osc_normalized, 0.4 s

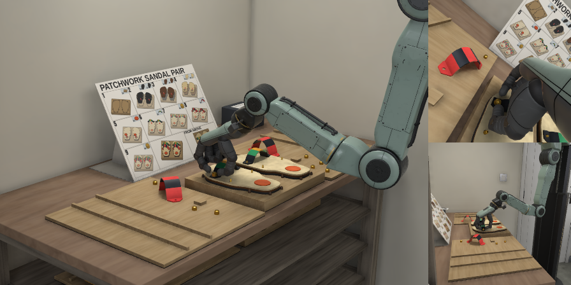R 543 -229 51, 3 -2 -100, 80 -60 4, 11, tips 22 34 128, 24 76 131, 8 53 82, -13 49 73. Base. Camera 492 1506 673, 3 -96 -29, -100 -3 1

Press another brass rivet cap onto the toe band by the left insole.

[0.019, 0.068, 0.086, 0.000, 0.000, 0.000, 0.82, 0.000, 0.000, 0.000, 0.000, 0.000, 0.000, 0.000, -0.008, 0.034, 0.000, -0.005, 0.036, 0.000, 0.000, 0.000]
